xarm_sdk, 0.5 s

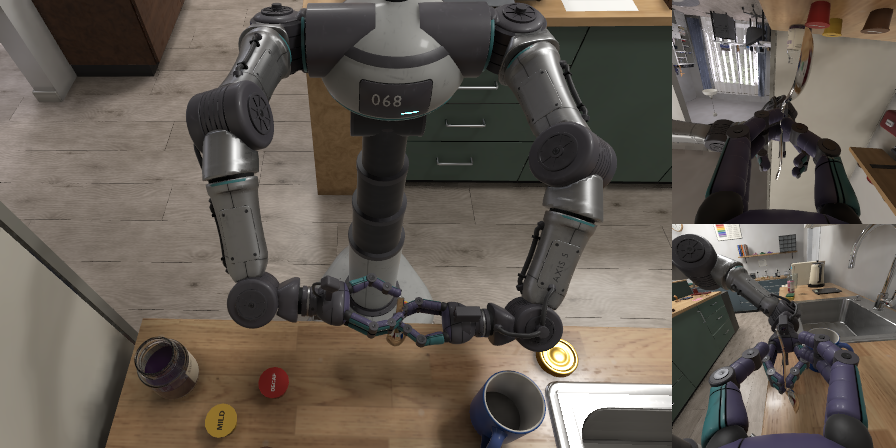R 438 -11 1105, 0 100 -9, 100 0 0, 24, tips 0 -18 96, 8 17 97, -8 17 97. L 436 4 1046, 0 -100 -4, 100 0 0, 0, tips 0 3 95, 8 -6 97, -8 -6 97. Camera 676 -61 1629, -57 -4 -82, -3 100 -3
right.set_servo_cartesian([438.0, -10.7, 1104.5, -178.8, -85.0, 88.8])
right.set_gripper_position(245)
right.move_thumb(0.0, -18.0, 96.2)
right.move_index(7.6, 17.1, 96.7)
right.move_middle(-7.6, 17.3, 96.6)
left.set_servo_cartesian([436.0, 3.7, 1046.2, 173.4, 87.7, 83.5])
left.set_gripper_position(0)
left.move_thumb(0.0, 3.0, 95.1)
left.move_index(7.6, -5.8, 97.2)
left.move_middle(-7.6, -5.8, 96.8)

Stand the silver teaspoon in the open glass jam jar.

right.set_servo_cartesian([436.9, -6.6, 1104.0, -179.0, -85.0, 89.0])
right.set_gripper_position(132)
right.move_thumb(0.0, -11.4, 96.2)
right.move_index(7.6, 12.1, 96.7)
right.move_middle(-7.6, 12.3, 96.6)
left.set_servo_cartesian([436.1, 3.6, 1046.5, 173.0, 87.7, 83.1])
left.move_thumb(0.0, -9.3, 88.5)
left.move_index(7.6, 7.1, 90.1)
left.move_middle(-7.6, 8.0, 89.7)
